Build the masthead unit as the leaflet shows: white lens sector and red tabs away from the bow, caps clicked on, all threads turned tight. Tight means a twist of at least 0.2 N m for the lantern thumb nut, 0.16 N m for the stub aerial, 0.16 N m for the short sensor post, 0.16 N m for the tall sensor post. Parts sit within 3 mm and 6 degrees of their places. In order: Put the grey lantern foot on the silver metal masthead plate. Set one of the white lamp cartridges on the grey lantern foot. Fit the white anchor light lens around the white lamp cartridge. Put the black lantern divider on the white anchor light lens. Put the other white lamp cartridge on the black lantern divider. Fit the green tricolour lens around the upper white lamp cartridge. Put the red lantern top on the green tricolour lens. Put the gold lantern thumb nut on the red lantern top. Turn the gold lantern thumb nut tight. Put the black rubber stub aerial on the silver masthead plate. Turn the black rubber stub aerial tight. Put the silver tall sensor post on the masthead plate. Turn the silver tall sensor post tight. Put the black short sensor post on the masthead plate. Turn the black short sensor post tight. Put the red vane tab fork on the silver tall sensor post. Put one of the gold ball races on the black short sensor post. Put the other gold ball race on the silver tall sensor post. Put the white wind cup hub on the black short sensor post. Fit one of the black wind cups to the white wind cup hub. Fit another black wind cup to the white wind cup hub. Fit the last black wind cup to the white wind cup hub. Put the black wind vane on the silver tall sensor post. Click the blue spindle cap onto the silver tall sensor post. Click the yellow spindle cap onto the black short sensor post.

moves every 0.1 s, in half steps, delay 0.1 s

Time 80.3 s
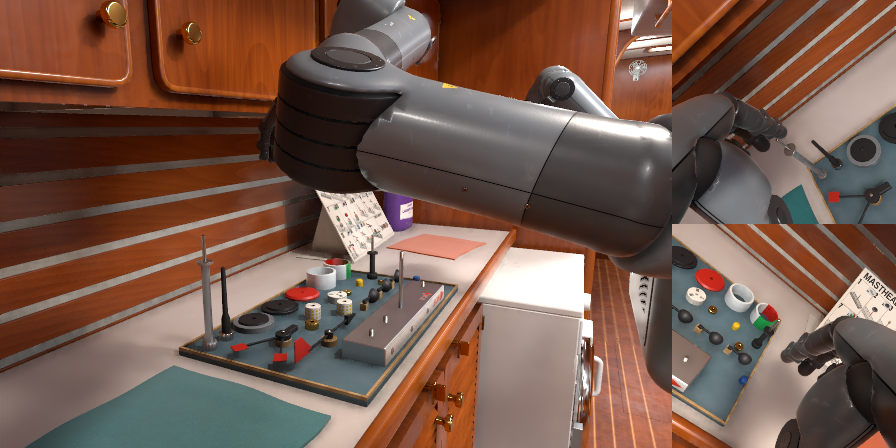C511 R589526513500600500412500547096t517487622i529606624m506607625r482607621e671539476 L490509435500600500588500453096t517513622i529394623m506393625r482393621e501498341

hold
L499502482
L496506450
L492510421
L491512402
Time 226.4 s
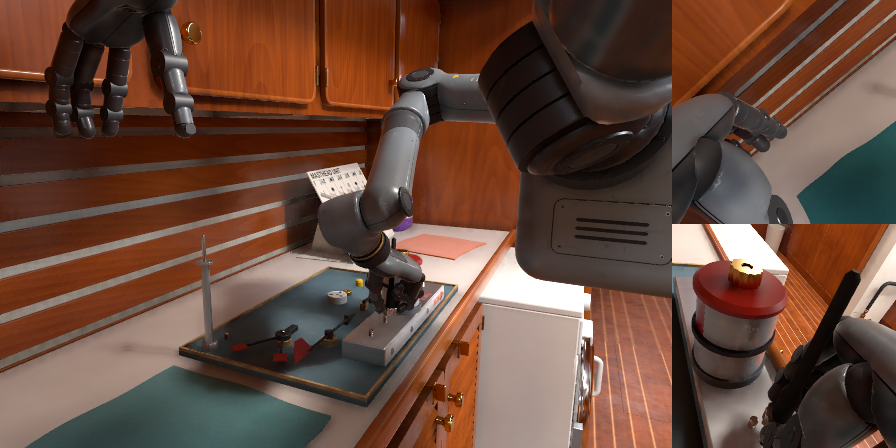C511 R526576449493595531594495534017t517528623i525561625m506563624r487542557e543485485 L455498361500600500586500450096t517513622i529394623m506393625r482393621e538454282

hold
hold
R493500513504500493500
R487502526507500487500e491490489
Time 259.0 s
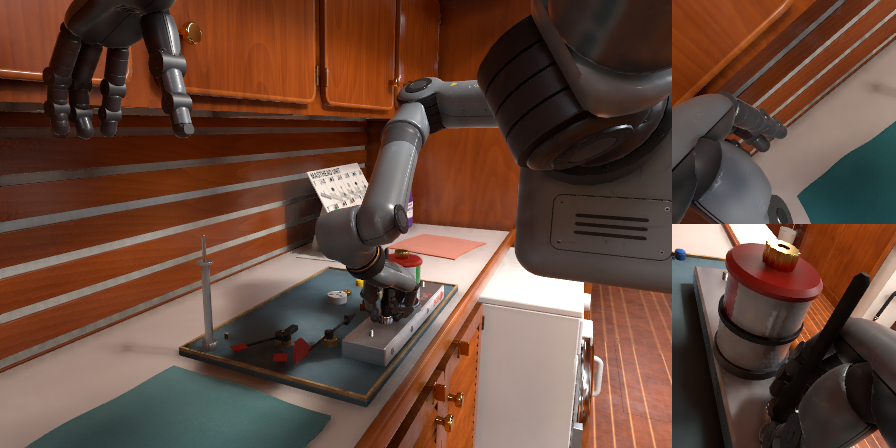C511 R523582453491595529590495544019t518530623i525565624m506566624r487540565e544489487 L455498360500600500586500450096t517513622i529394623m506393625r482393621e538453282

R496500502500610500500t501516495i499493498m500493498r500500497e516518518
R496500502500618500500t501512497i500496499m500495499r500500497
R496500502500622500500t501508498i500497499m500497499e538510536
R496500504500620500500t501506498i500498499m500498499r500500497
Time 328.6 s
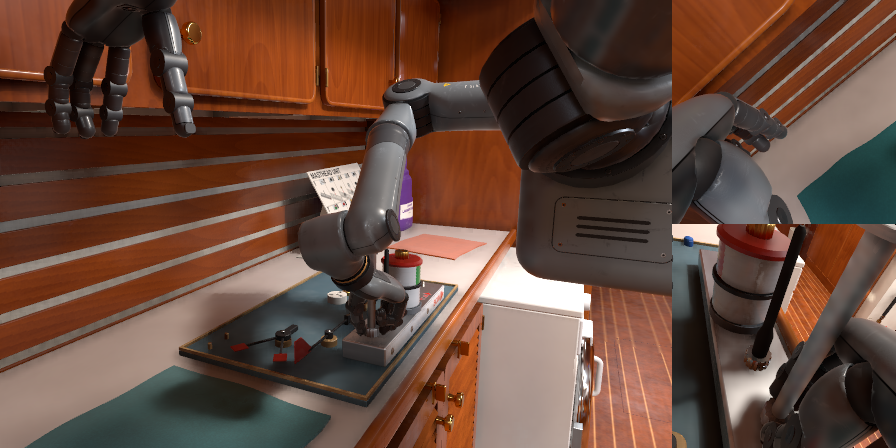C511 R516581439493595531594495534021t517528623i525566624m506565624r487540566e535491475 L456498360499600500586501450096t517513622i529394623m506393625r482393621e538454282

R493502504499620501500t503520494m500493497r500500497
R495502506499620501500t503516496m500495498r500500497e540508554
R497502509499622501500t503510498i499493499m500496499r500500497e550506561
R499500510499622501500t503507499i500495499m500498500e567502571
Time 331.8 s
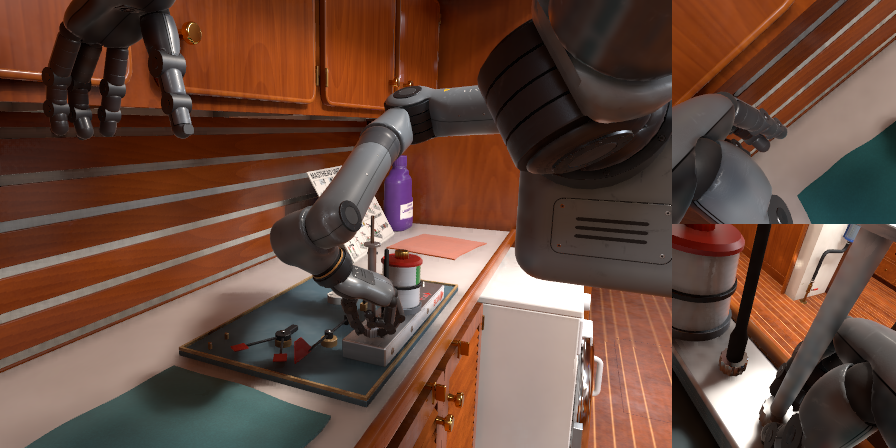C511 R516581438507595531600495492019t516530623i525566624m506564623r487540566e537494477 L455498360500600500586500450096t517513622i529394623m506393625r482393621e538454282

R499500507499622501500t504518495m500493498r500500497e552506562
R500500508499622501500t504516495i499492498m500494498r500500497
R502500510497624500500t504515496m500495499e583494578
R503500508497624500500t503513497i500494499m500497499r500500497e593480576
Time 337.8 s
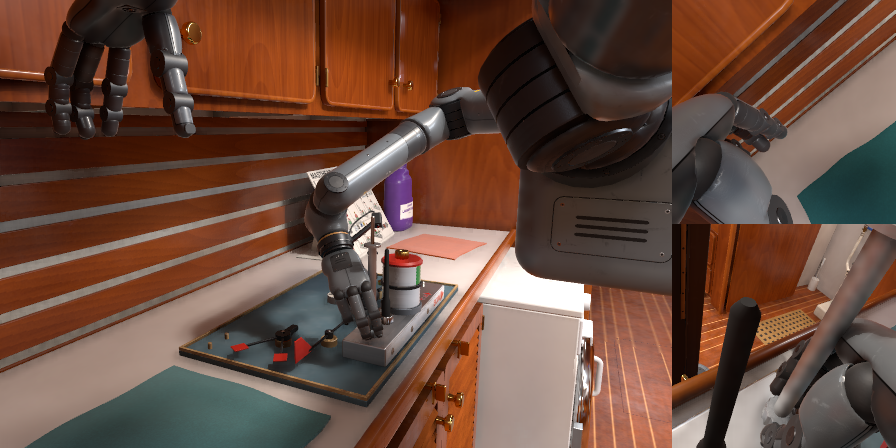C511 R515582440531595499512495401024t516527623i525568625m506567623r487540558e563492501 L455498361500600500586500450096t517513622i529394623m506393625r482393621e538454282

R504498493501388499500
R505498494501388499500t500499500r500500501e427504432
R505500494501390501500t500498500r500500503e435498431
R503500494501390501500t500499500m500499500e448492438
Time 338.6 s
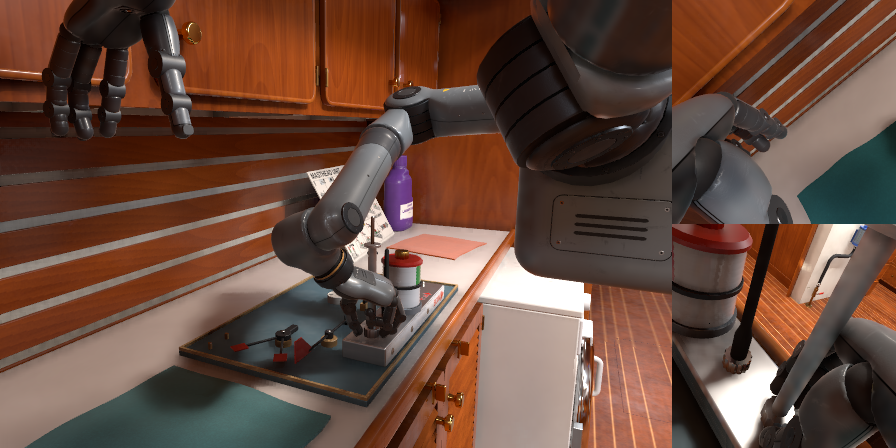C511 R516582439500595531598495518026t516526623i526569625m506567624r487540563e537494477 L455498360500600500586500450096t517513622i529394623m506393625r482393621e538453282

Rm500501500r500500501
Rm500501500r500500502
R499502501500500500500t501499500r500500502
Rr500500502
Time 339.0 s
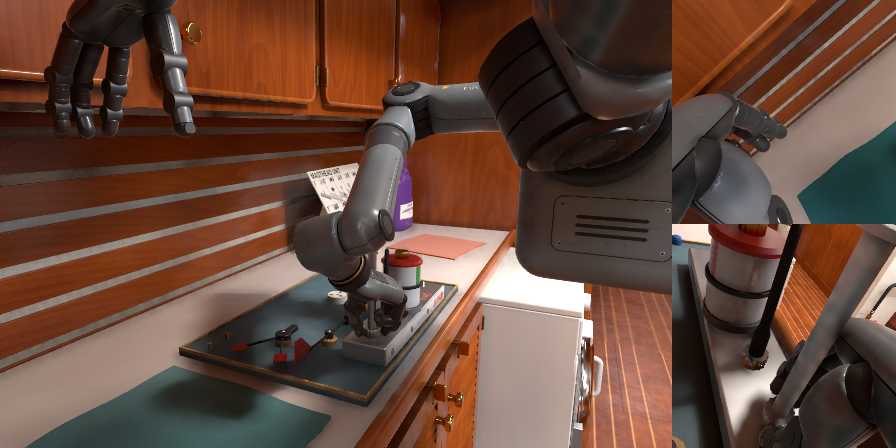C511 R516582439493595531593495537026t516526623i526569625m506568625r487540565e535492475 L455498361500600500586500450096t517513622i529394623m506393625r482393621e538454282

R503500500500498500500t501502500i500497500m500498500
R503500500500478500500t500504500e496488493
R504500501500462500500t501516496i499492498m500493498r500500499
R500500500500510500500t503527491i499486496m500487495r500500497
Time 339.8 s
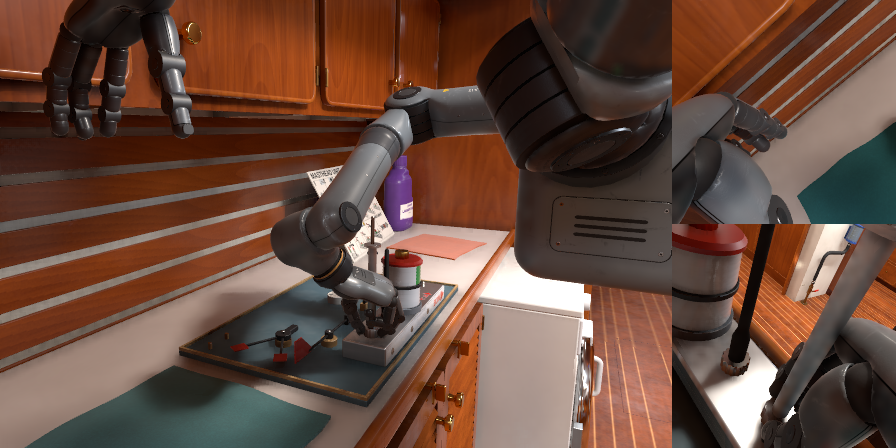C511 R516582439507595531600495493018t517530623i525565624m506564624r487540563e537494477 L455498361500600500586500450096t517513622i529394623m506393625r482393621e538454282

R499500504499620501500t501507498i500496499m500498499r500500497
R499500507500620500500t501506499m500499500e563500567
R499500507500620500500r500501497 Le500496500
R502502507499620501500t502508498e590486573
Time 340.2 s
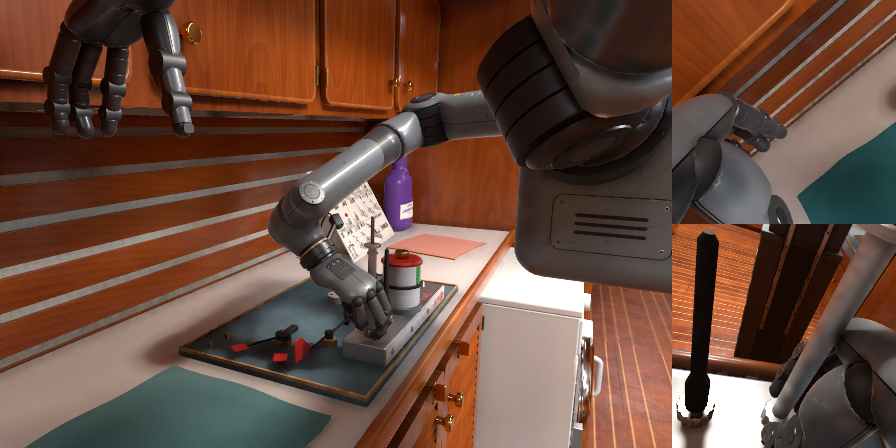C511 R516581439529595514557495418019t516529623i525566624m506564624r487540559e547496490 L455498361500600500586500450096t517513622i529394623m506393625r482393621e538453282

R503500508499620501500t502506498i500497499
R503500508500620503500t501502500i500499500m500499500r500500501e607462559
R504500507500610503500t500499500i500501500m500501500r500499501e596458543
R503500503499536501500t500498500i500501500m500501500r500499501e533488514
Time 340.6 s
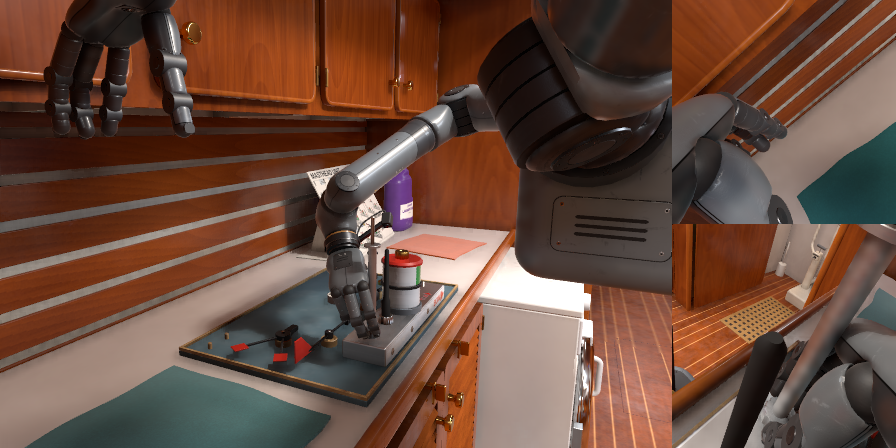C511 R516581440529595488473496404020t516529623i525567625m506565624r487541558e567491504 L455498361500600500586500450096t517513622i529394623m506393625r482393621e538454282

R500502497499446501500t500498500i500501500m500502500
R496502493500400500500t500498500i500501500e414534460
R497502492500388497500e399524444
R500500492501388499500i500499500e404520435
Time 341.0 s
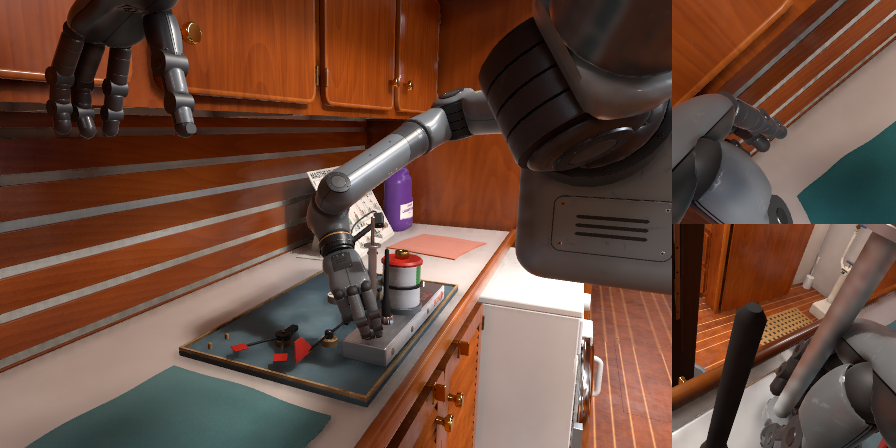C511 R516582440531595498509495401024t516527623i525568625m506567624r487540559e564493502 L455498361500600500586500450096t517513622i529394623m506393625r482393621e538454282

R504500493503388500500i500499500m500501500
R505500494501390501500e427508432
R505500494501388501500e434496433 Le500504500
R504500496503388500500e447490439
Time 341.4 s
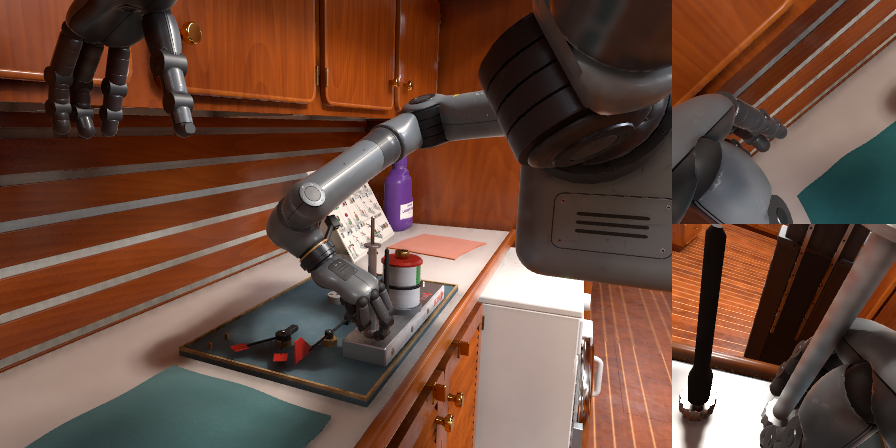C511 R516581439523595520579494439025t516526623i525568625m506567624r487540559e546496488 L456498361499600500586500450096t517513622i529394623m506393625r482393621e538453282

R504500496503386500500
R506498497503388500500e469482457
R507498498501394501500t500499500r500500502
R506500500501430501500m500501501r500500503
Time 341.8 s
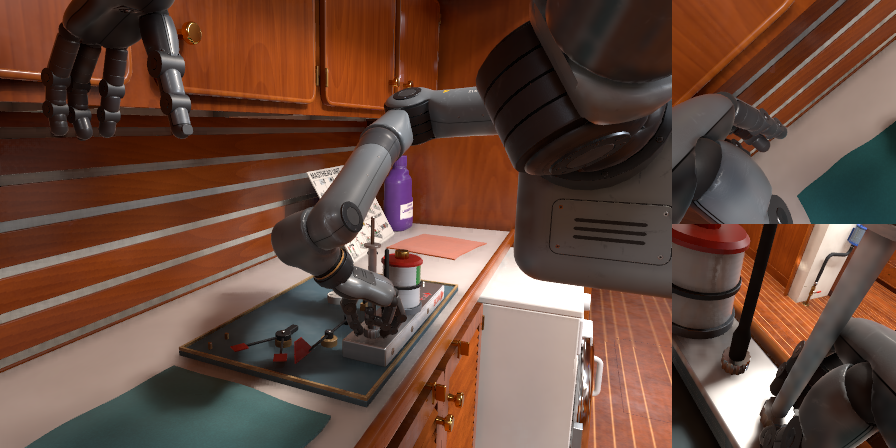C511 R516582438500595531599494516025t516526623i525568625m506567624r487540559e537494477 L455498360500600500586500450096t517513622i529394623m506393625r482393621e538454282

R503500500501472501500i500501500r500500505
Rr500500505
R499500501t501500500
Rt501499501i500501500m500502500r500500502
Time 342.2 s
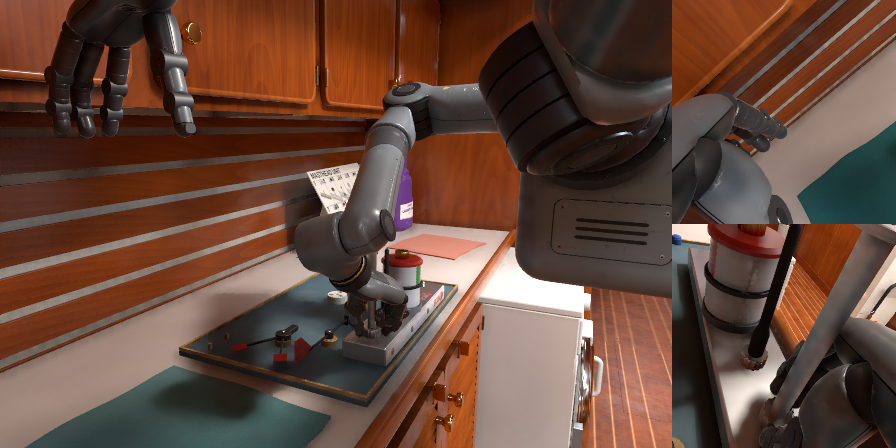C511 R516582439493595531593495537027t516525623i525568625m506568625r487540565e535493475 L455498361500600500586500450096t517513622i529394623m506393625r482393621e538455282

Ri500501500
Rt500499500
hold
Rr500500501
hold
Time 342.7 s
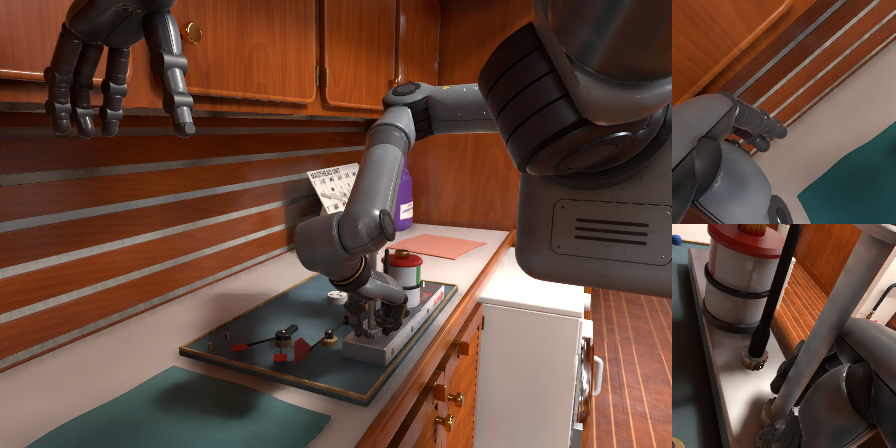C511 R516582439493595531593495537029t517524623i526569625m506570625r487540566e536493475 L455498361500600500586500450096t517513622i529394623m506393625r482393621e538455282

hold
Rt500504500i500495500m500495500
R499500504500502500500
Rt500504500i500495500m500495500
R499500501500506500500t500499500i500495500m500495500
R499500499500524500500t501506499i500496499m500497499
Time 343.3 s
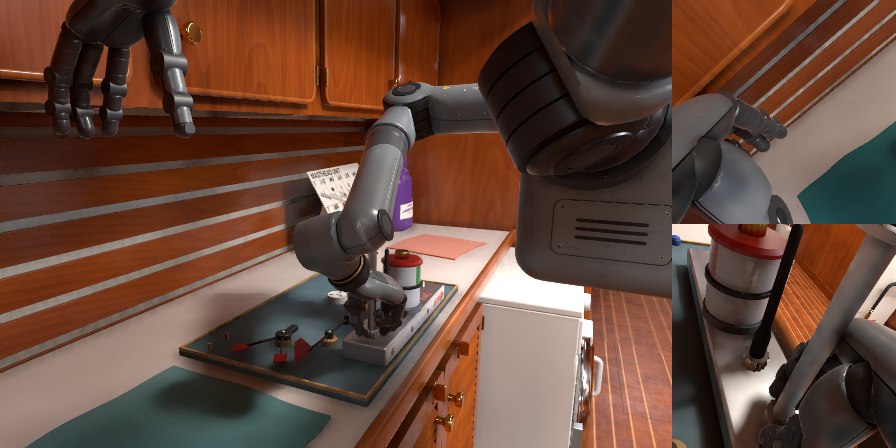C511 R516582439493595531593495536022t516527623i525565625m506566625r487540567e536493475 L455498361500600500586500450096t517513622i529394623m506393625r482393621e538455282

R497500500500542500500t503522493i499489496m500490496r500501498
R496500502500550500500t505536485i499482493m500484492r500500497
R497500503500554500500t506539482i498480492m500483491r500500497
R499500501500554500500t505533487i499482494m500484493r500500497e512508517
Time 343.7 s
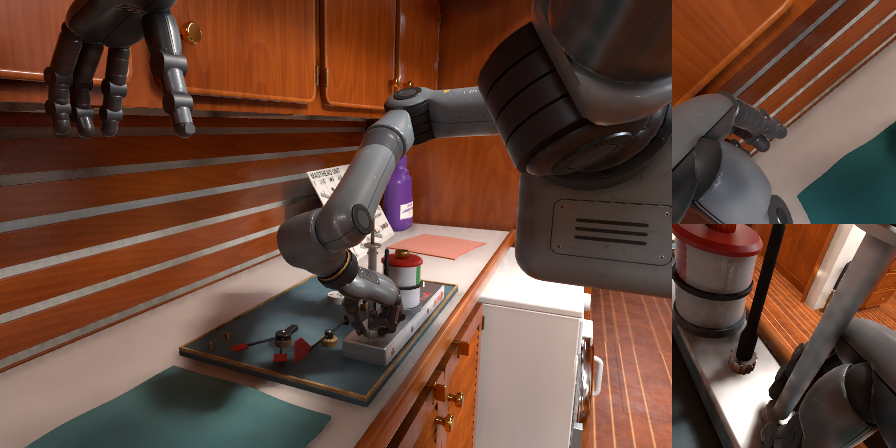C511 R516581439502595532599495511018t516529623i525563624m506563624r487541565e537495477 L455498361500600500586500450096t517513622i529394623m506393625r482393621e538455282

R499500501500550500500t506531487i499483494m500485493r500500497
R500500503499532501500t506530488r500500497
Rt505526490i499485495m500487494r500500497
Rt506527490
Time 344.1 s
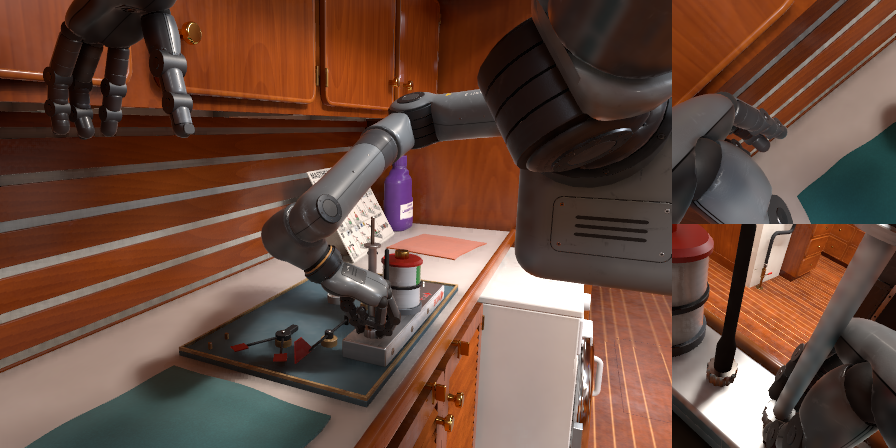C511 R516581439512595529597495477017t515530623i525563625m506564624r487540561e539496481 L455498361500600500586500450096t517513622i529394623m506393625r482393621e538454282

Rt506529489i499484495m500486494r500501497
R501500501500504500500t505522493i499487496m500489496
R501500501500524500500t504519494i499489496m500491496
R499502501500546500500t504518494r500501499e515500519
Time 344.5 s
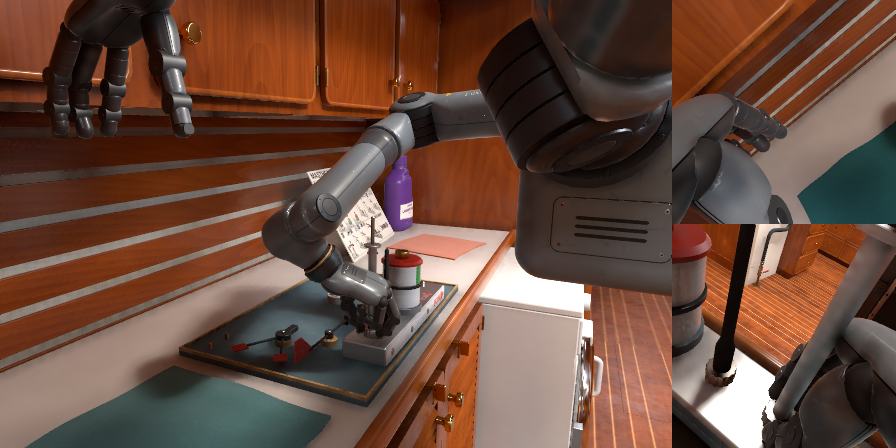C511 R516581439512595529597495476017t516529623i525564625m506563624r487541558e540496481 L455498360500600500586500450096t517513622i529394623m506393625r482393621e538454282

R499502501500556500500t504519494
R499500504500556500500t504524492i499487496m500490496r500501499
R500500503500556500500t505532487i499483494m500486494
R500500503500556500500t506536484i498481493m500484492e534498534
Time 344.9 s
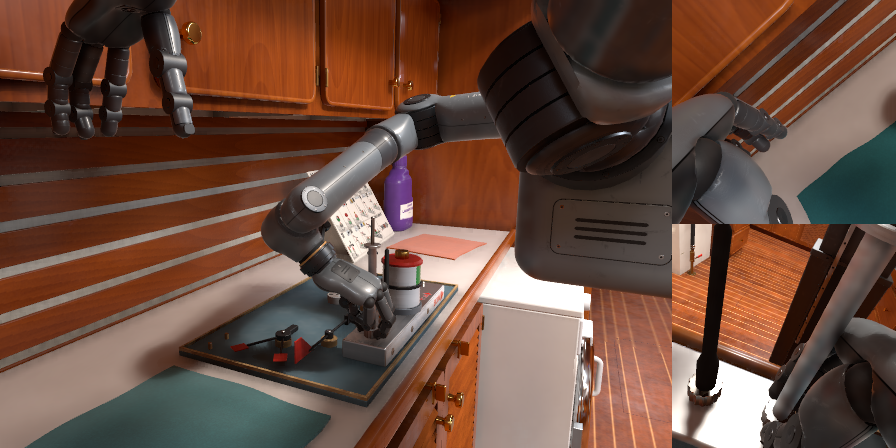C511 R516581439522595523582495443018t516529623i525563624m506563624r486542557e544497486 L455498361500600500586500450096t517513622i529394623m506393625r482393621e538454282

R500500503499556501500i498480493m500483492
R500500503499552501500
R501500501500532500500t506534486
Rt506532487i499482493m500484493
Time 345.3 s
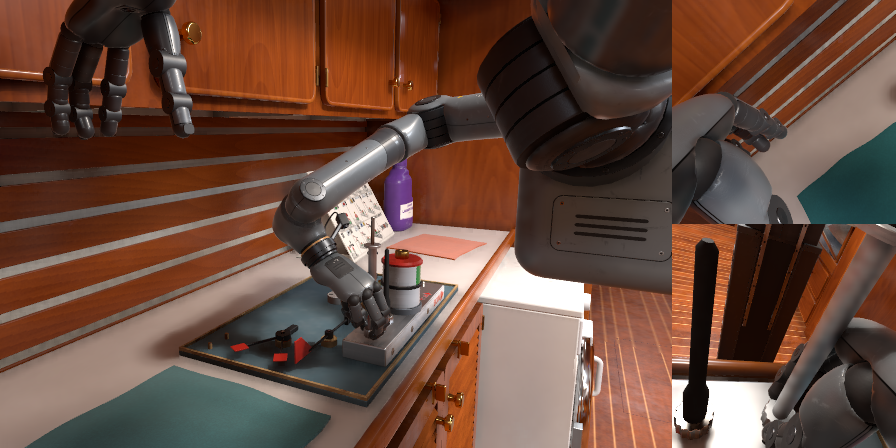C511 R516581439529595512553495415017t516530623i525563625m506563624r486543556e551497493 L455498361500600500586500450096t517513622i529394623m506393625r482393621e538454282

Rt506529489i499484494m500486494
Rt506526491i499485495m500487495
Rt505522493i499487496m500490496
Rt505520494i499489496m500491496
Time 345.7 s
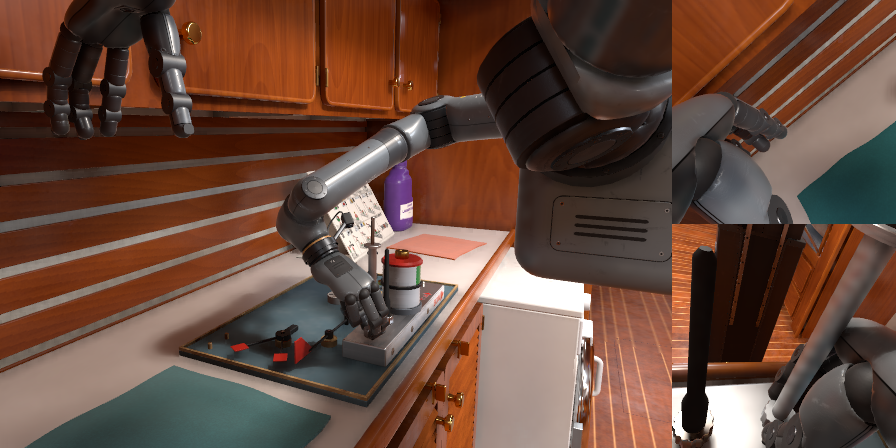C511 R516581439530595511548494413017t516529623i525563625m506563625r486543556e552497494 L455498360500600500586500450096t517513622i529394623m506393625r482393621e538454282

R501502501501514501500t504517495i499490497m500493497e509492508
R501502501501536501500t504519494m500492496
R502500504500550500500t504525492i499487496m500490496
R502500504499552501500t504529490i499485495m500488495e545490531
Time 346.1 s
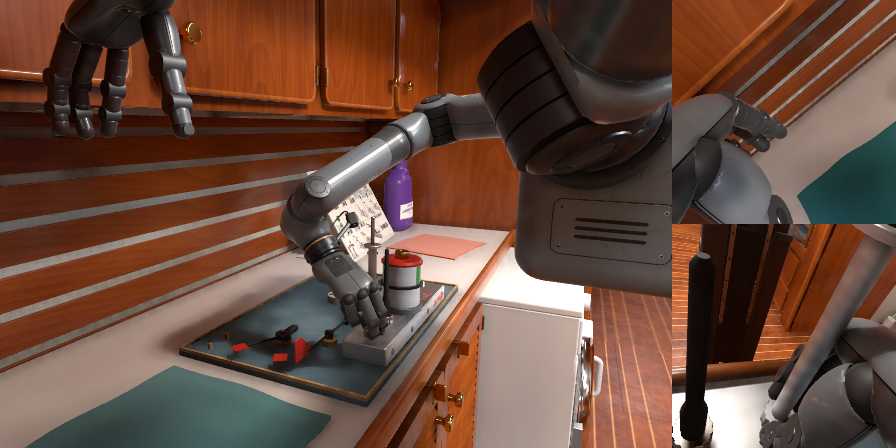C511 R516581439531595508538495407018t517528623i525563625m506562624r486543556e554496496 L455498360500600500586500450096t517513622i529394623m506393625r482393621e538454282

R503500503499552501500t504530488i499484494m500487494
R503502503500552500500t505529489
R503502503500554500500t505528489m500487494e546484527
R503500503500552500500t505527490i499485495
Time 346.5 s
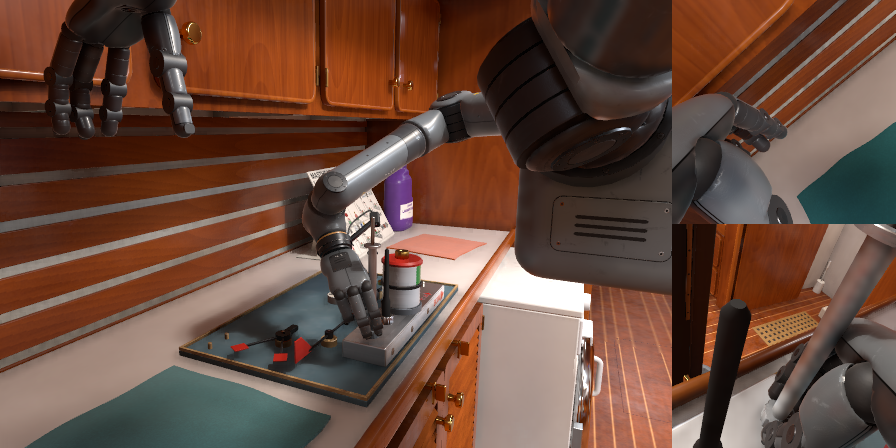C511 R516581439531595495500495400017t516529623i525563625m506563625r486543556e564494502 L455498361500600500586500450096t517513622i529394623m506393625r482393621e538454282

R501500501500540500500t505526490m500488495
R503502500500520500500t506525491i499486496m500488495
Ri499487496m500489495
R500502500500502500500t507524492
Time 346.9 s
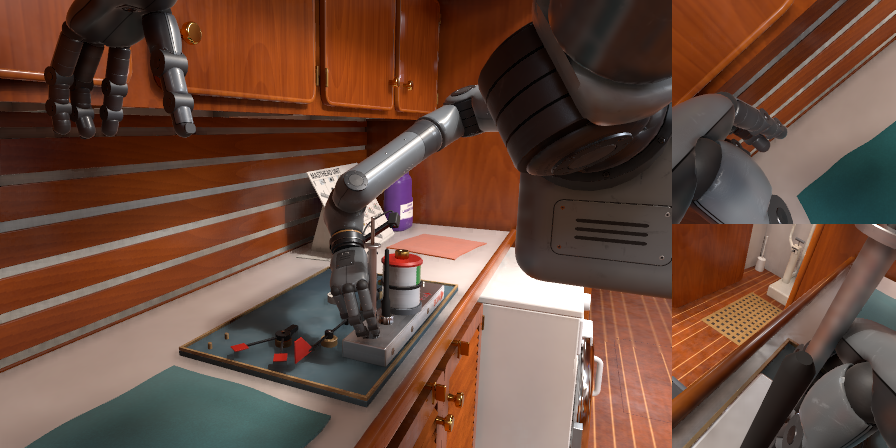C511 R516581439529595487473495404017t515529623i525563625m506563625r486543556e571491505 L456498361500600500586500450096t517513622i529394623m506393625r482393621e538455282

Rt507523493i499488496
Rt503512497i499494498m500494498
R501500501500498500500t499500500i500499500m500500501
R501500501500476500500t499499500i500501500m500501500
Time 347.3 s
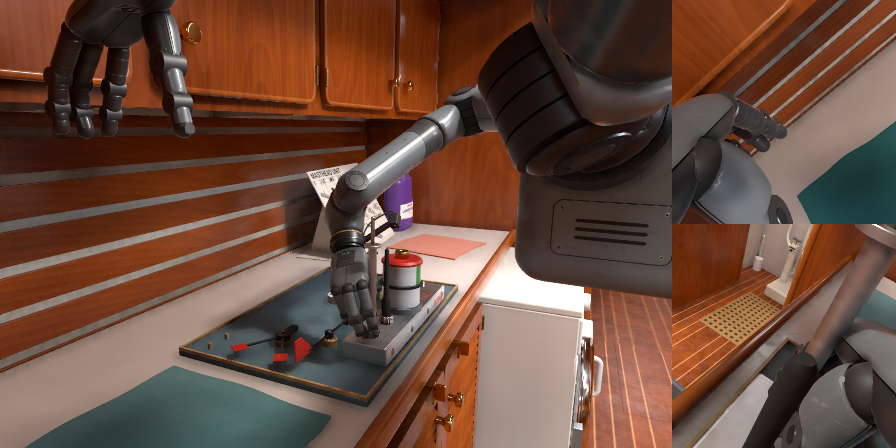C511 R516581439529595487472495404018t516529623i525563625m506563625r486543556e572491505 L455498361500600500586500450096t517513622i529394623m506393625r482393621e538455282

R500502500500442500500t500499500i500501500m500501500e445514476
R498502496501414499500t500498499i500501499m500502499
R500502494501402499500t500497500i500502500m500503500
R501500496501400499500t501494500i501507499m500507499r500499504e417514442
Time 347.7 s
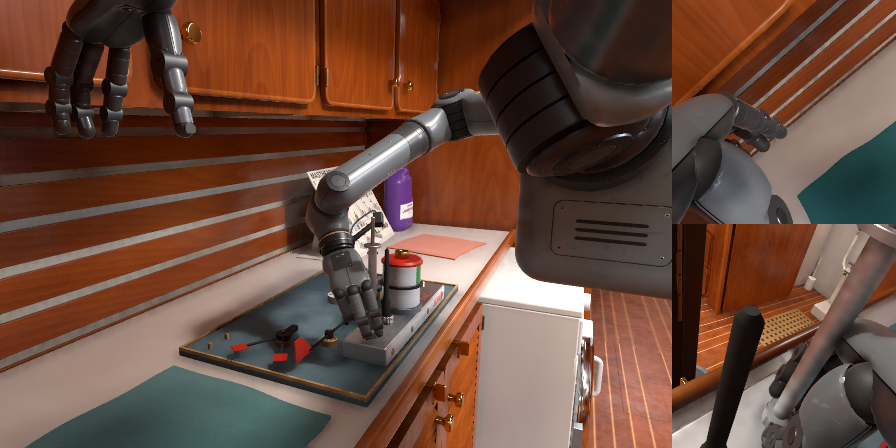C511 R516581439531595498509495401022t515527623i525566625m506566625r486543556e562494501 L455498361499600500586500450096t517513622i529394623m506393625r482393621e538455282

R501500496500400500500t502496501i501506500m500508500r500498506
R503500494500400500500m500507500r500498508
R503498494503400500500i500501500m500501500e444496442
R503498494503398500500i500499500m500499500r500500504
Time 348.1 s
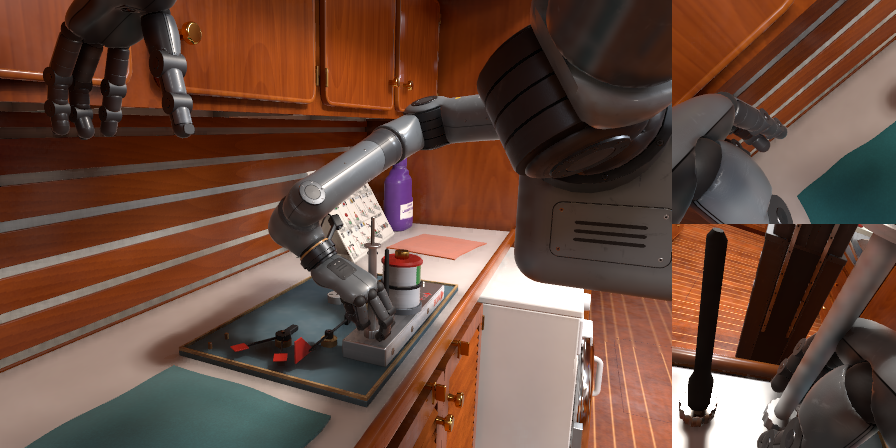C511 R516582439525595519574494433034t516522624i526572625m506573624r487540562e546498489 L455498361500600500586500450096t517513622i529394623m506393625r482393621e538455282

R504500496501398501500m500498500e460490449
R504500496500400500500t500502499m500500501r500500502
R504500498500400500500t501507499i500498500m500499500r500500501e476478467
R506502500501420501500t500501500i500499500m500498500
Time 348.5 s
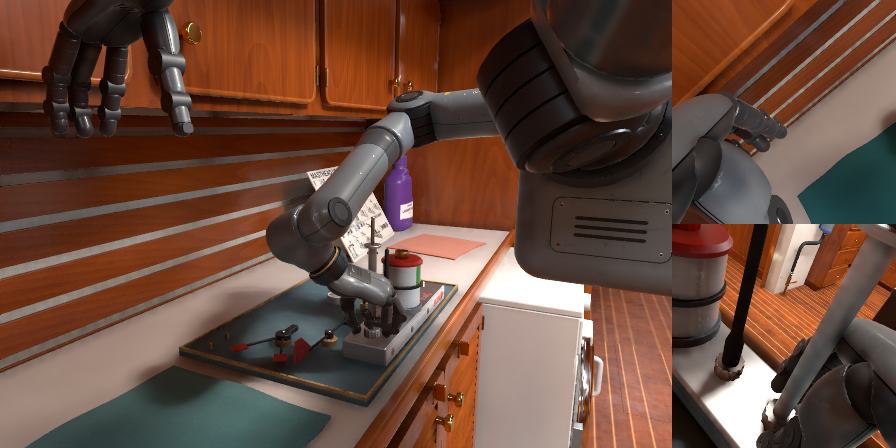C511 R516581439505595531600494502033t517522624i526571625m506572625r487540566e538495478 L455498360500600500586501450096t517513622i529394623m506393625r482393621e538454282

R503500500501462501500t500503500i500498500
Rt500498500i500499500m500499500
R499500501500500500500i500500499
Ri500501500
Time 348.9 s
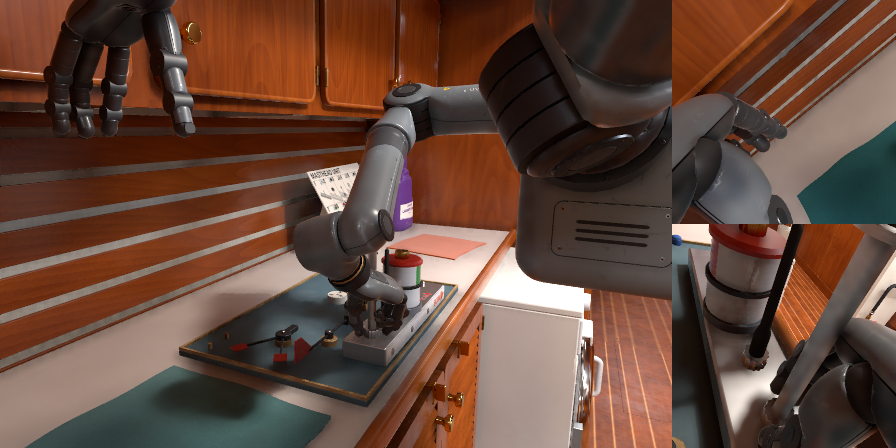C511 R516582439493595531593495537027t517526623i526569625m506570624r487540567e536493475 L455498360500600500586501450096t517513622i529394623m506393625r482393621e538455282

R501500501t500504500i500496500m500495500
R503500500500502500500i499494500
R501500501500504500500t500504500i500495500m500495500
Rt500499500i500496500m500495500
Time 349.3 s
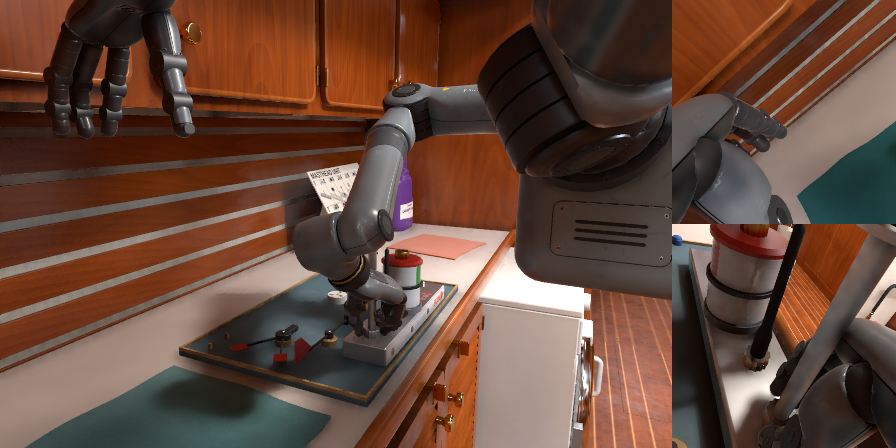C511 R516582439493595531593495537023t517527623i525566624m506567624r487540567e536493475 L455498361500600500586500450096t517513622i529394623m506393625r482393621e538455282

R500500500500512500500t500501500i500501500m500499500
R499500501500532500500t501516495i500494498m500494497r500500498
R499502501500548500500t503531488i499487495m500487494r500500497
R497500503500554500500t506540481i498481493m500482491r500500497
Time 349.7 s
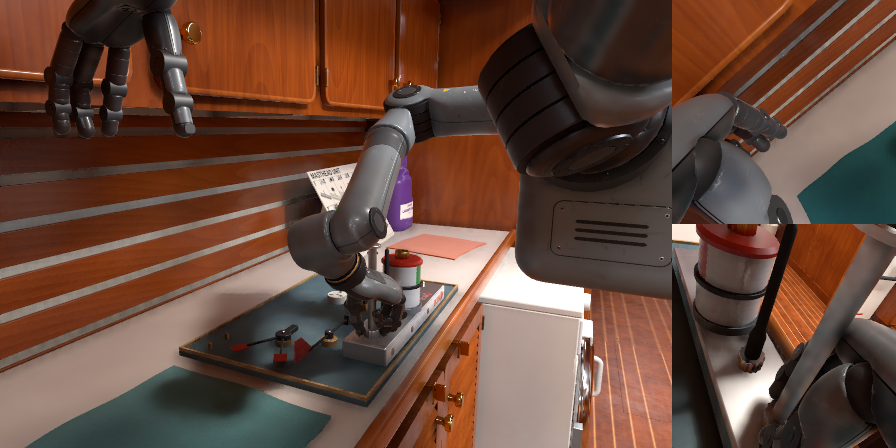C511 R516582439497595531597495525020t516528623i525564624m506564624r487540566e536494476 L455498361500600500586500450096t517513622i529394623m506393625r482393621e538455282

R499500501500554500500t507537482m500481491r500500497
R500500500499552501500t509537482i499482493m500480490r500500497e512504517
R500502500499542501500t511537483r500500497
R501502499500522500500t512536483r500500497
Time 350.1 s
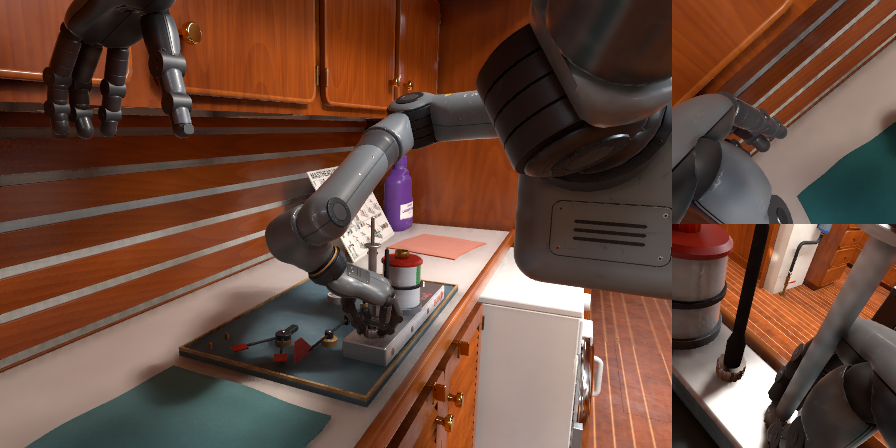C511 R516581440509595530599495487015t512531622i525561624m506565624r487540562e539496480 L455498361500600500586500450096t517513622i529394623m506393625r482393621e538455282

R500502500500488500500i499488496m500481491r500500497
hold
Rt513536483r500501498
R501502501
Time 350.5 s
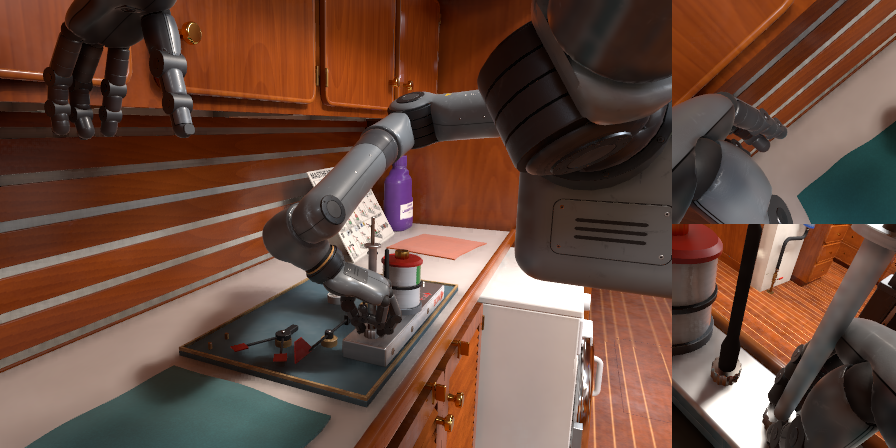C511 R516581439510595531599494485014t513531622i525559623m506564624r487540559e539496480 L455498360500600500586500450096t517513622i529394623m506393625r482393621e538454282

hold
Rt507521493i499493497m500489495
R501500501499498501500t500502500i500499500m500499500
R501498501t500499500i500501500m500501500r500499501
